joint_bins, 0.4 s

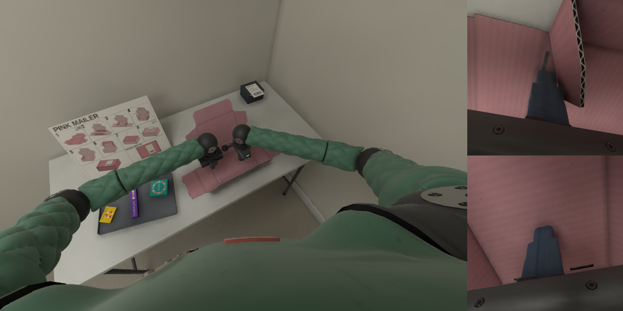R joints 32 39 -65 101 45 -82 -51, 625 -174 15, 0 0 -100, 96 27 0, 0. L joints 40 25 -78 99 44 -85 87, 602 -19 29, 0 -1 -100, 29 -96 1, 0. Torso joints 916. Base. Camera 127 -17 881, 51 -12 -85, -23 -97 0

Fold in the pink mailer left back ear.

128 128 128 128 128 128 128 0 131 118 130 112 129 130 121 0 128 128 128 128
